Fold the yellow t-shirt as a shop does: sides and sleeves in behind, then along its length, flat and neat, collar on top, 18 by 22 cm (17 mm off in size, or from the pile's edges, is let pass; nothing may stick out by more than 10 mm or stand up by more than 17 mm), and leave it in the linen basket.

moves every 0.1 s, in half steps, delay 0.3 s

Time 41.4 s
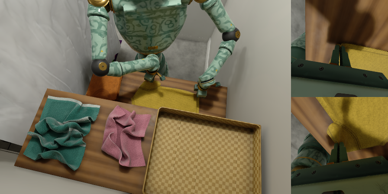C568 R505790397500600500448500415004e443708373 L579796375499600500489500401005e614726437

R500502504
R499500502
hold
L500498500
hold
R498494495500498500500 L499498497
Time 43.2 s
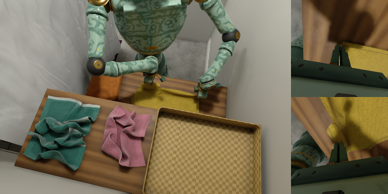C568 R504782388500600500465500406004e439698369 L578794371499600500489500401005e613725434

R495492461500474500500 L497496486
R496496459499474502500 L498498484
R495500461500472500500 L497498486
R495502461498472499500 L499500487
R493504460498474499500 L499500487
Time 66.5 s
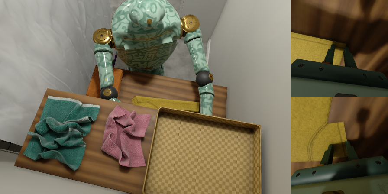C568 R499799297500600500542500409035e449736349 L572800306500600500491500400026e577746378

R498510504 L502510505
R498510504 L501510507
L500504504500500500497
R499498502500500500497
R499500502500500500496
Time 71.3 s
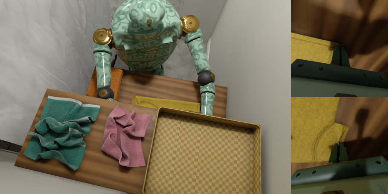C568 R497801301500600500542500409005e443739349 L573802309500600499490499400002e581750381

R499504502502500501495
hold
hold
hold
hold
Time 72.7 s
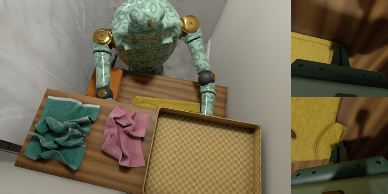C568 R497797302500600500541500409003e442737348 L573800309500600500490500400002e582750381

R500468520500514500500 L500488509
R501470522500514500500 L500488509
R502472525500516500500 L500488509
R503474528500518500500 L500488509
R502476529500520500500 L502490512
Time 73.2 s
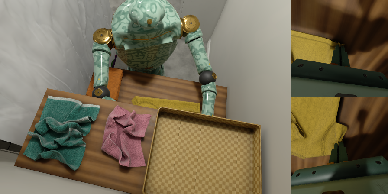C568 R498789305500600500532500405003e438733348 L573797310500600500490500400002e584750382

R502478531500522500500 L502490512
R503480534500522500500 L501490513
R504482537501522498500 L501490513
R504486537501524498500 L501494513
R504490537500526500500 L501494513
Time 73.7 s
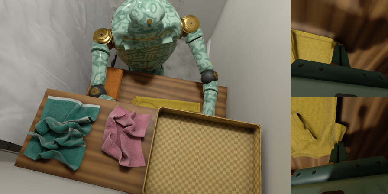C568 R498783313500600500516500401003e434731348 L573795313500600500490500400002e587751384

R505492539500526500500 L501496513
R505492539500524500500 L503496514
R503496538500526500500 L502496516
R503500538500526500500e497518503 L501498513
R505502539501526498500 L501500513
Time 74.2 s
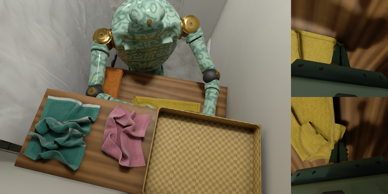C568 R499780322500600500494500400003e432732348 L573793316500600500490500400002e590752386

R505504539501524498500 L502500512
R506508537500524500500 L503502512
R504510537500524500500 L502504512
R505512535500522500500e497506501 L500504511
R504514532502522501500e497506501 L500504511
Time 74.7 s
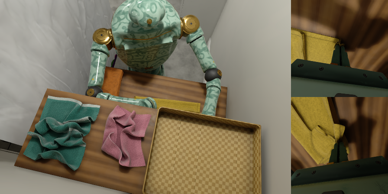C568 R500781332500600500472500404003e430736349 L574793319500600500490500400002e593753388

R504516530502520501500 L500506509
R504520530500518500500 L501506507
R503520528498516499500e498514504 L499506506
R500522524501516498500e497508503 L499506506
R500524520501514498500e497510503 L499508506
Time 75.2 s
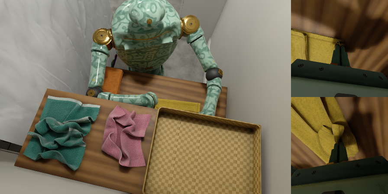C568 R501785340499600500454500411003e430740349 L574795321500600500490500400002e595755390

R501526518500512500500 L500508504
R503524514500508500500 L501508503
R502522512500506500500 L501506503
R500520509500504500500 L501506503
R499520506500504500500 L501504503
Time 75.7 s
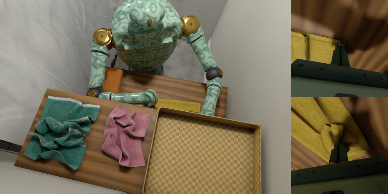C568 R502791345500600500443500418003e430743350 L574797323500600500490500400002e595756391

R500518504e498500499 L499504502
R499514502e499494497 L499504502
R500506500
hold
hold
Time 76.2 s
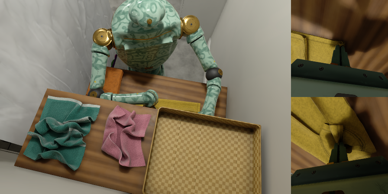C568 R502796347500600500441500419003e430745350 L574799323500600500490500400002e595757391

hold
R499498502 L500496500
R499496502500500500513 L499492502500500500510
R504496506 L499494506
R507498509500500500514 L500496509500500500509
R509498515 L502498512
R509498515500500500513 L502498512500500500509
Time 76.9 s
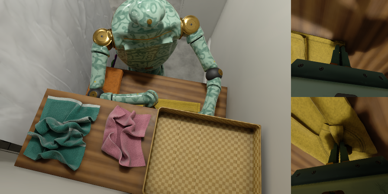C568 R502797347500600500441500419016e430744350 L574798323500600500490500400012e595757391

R509500515 L501500513
R510500513500500500513 L501500513500500500510
R509500515 L502498512
R509498515 L502498512
R509498515 L501498513
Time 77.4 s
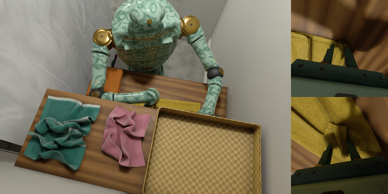C568 R505797350500600500441500419055e432745350 L575798326500600500490500400040e598758394

R510498513 L502498516
R510500513 L502498516
R510500513 L502500516
R510500513 L500500515
R510498513 L502500516
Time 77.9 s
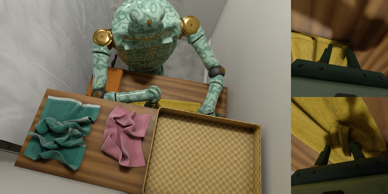C568 R507796353500600500441500419056e435745350 L575798329500600500490500400040e601758396

R509498515 L503498514
R508498512 L501498513
R505500509 L500500509
L500500504
hold
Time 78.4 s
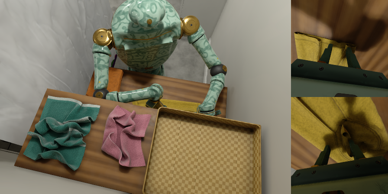C568 R510797357500600500441500419056e438746350 L576798333500600500490500400040e603758399

hold
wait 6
R504498506 L500498504500500500497
R506498511 L500498509500500500493
R509498515e509494500 L500500509
R510500513 L500500509500500500497
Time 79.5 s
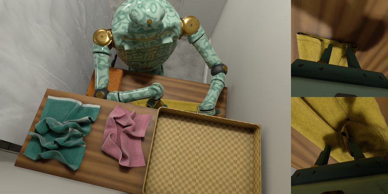C568 R510797357500600500441500419056e438746351 L576798334500600500490500400037e604758399

R510500513 L500500509
R510500513 L502500512500500500497
R509498515 L502498512
R509498515 L500498509500500500497
R509500515 L500498509
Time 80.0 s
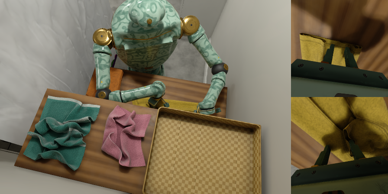C568 R513797361500600500441500419056e441745351 L576798336500600500490500400027e605758401

R508500512 L500498509
hold
R501498503
hold
hold
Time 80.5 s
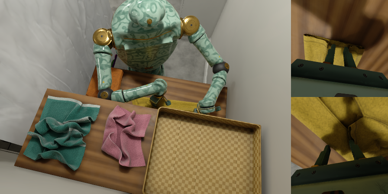C568 R515797364500600500441500419056e444746351 L576798338500600500490500400024e607758402

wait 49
R498478499 L497478503
R493456495500500500505 L494458504500500500509
R489444491498494499500 L489446504
R483450488500488500507 L482450505500500500518e504472486
R479468484500482500500 L478466506
R474486480500480500507 L475486507500500500512
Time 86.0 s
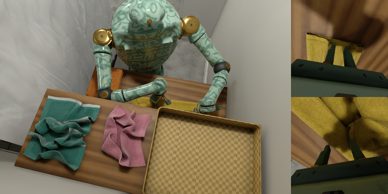C568 R514791363500600500441500419061e443741350 L576793338500600500490500400033e608754401

R472498479500478500500 L473498508
R471500476500478500507 L472500510500502500512
R471500476500476500500 L472498510
R470498478499476502507 L472498510500500500512
R470498478499478502500 L473498508500500500500
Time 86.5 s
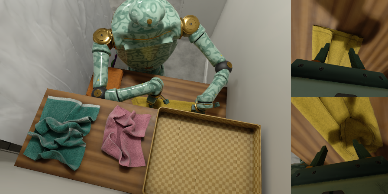C568 R508786358500600500456500410082e435736348 L570787340500600500490500400068e607751399

R474498480502478501506 L474500509500502500511
R478500482500478500500 L477500508
R480500485500480500505 L480500506500500500509
R485498489500482500500 L485498504
R490498493500484500500 L490498502
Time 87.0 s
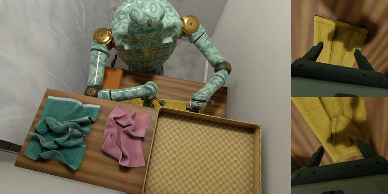C568 R501785352500600500475500403095e428733348 L563787342501600500489500401091e606751397

R496500498500490500500
L499500502
R500498500
hold
hold
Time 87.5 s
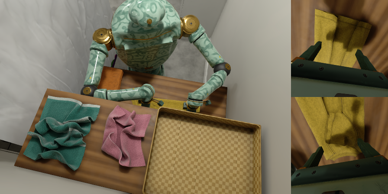C568 R498786350500600500488500401100e425732349 L560787343501600500489500401100e605751396

hold
R499506502500500500497 L500504500
R501514503500500500495 L500512500
R502520501 L500520500
R502522501500500500496 L500524500
R500526500 L500524500e491526507
R500526500500500500496 L498524499
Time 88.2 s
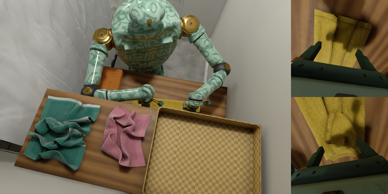C568 R498787350500600500488500401095e426733349 L560789343501600500489500401100e605753397

R502526501e503522503 L498526499
R502524501e503522503 L500524500500502500500
R502522501 L500520500
R500516500 L500516500
R499510502
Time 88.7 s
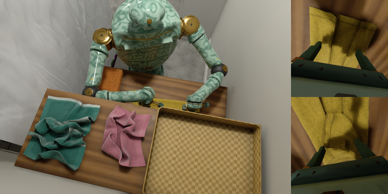C568 R498794350500600501488501401087e426738349 L560796342501600500489500401100e603758398

R499502502500500500497 L500502500
hold
R500498500 L499500502
hold
hold
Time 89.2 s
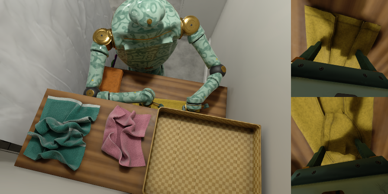C568 R499797350500600501488501401084e426740350 L560799342500600500488500401100e602760399

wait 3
R499498502
hold
R499498502
hold
hold
R499502502
R499506502 L500500500
R499508502 L500502500
R500508500498500499505
R501506503 L499502502
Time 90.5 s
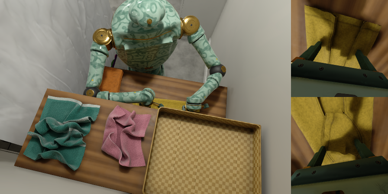C568 R499797350500600501488501401084e426740350 L560799342500600500488500401100e602760399

R500502504500500500507 L499504502
R502500505
R502498505500500500503 L500502500
R499498506 L500502500
R499498506500500500504 L499502502
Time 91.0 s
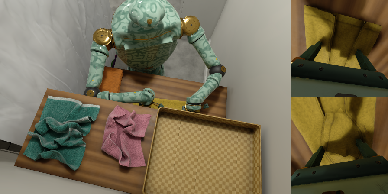C568 R499799350500600500488500401093e426741350 L560800342500600500488500401100e602761399

R500500504 L499502502
R500500504 L500502500
hold
hold
hold
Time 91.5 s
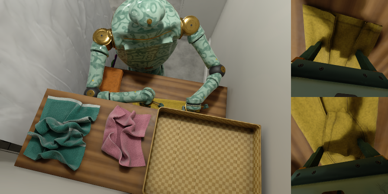C568 R499799351500600500488500401100e426741350 L560800342500600500488500401100e602761399

R501502503497500501500 L499502502
R500504500 L499504502
R500504500497500501500
hold
hold
hold
